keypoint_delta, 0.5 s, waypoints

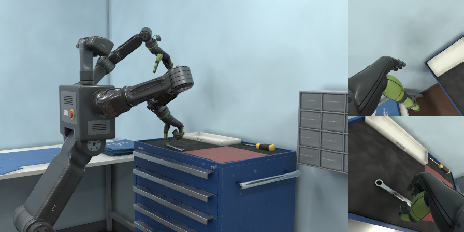R -1 310 1874, -1 100 -1, 88 1 48, 18, tips 17 24 107, 17 70 107, 6 43 74, -10 40 66, -22 39 60. L -59 -35 2201, 0 100 0, -82 0 -57, 96, tips 15 12 123, 21 -106 124, 4 -106 125, -13 -107 122, -28 -104 102. Base. Camera 343, 0 10 100, 100 0 0

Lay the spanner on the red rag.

R505541503496500495504500500t499499500i500500500m500500500r500500499l500500501 L500500500 B500500500
